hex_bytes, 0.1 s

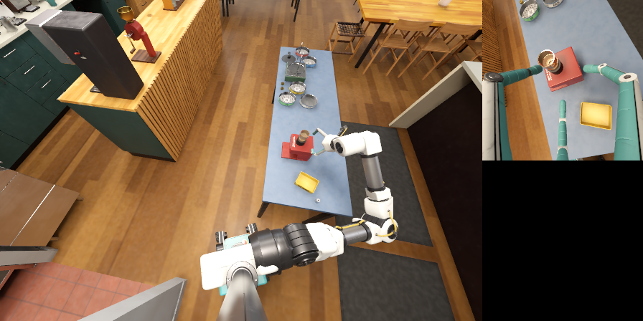R 426 776 525, 5 80 59, 47 51 -72, 90, tips 0 -50 200, 45 26 200, -45 26 200. Base. Camera 1086, -1 88 47, 100 1 0

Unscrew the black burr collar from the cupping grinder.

81278983A75B7BB8D5B068008EF7DA6EF76F7CD91176F7CD800800800
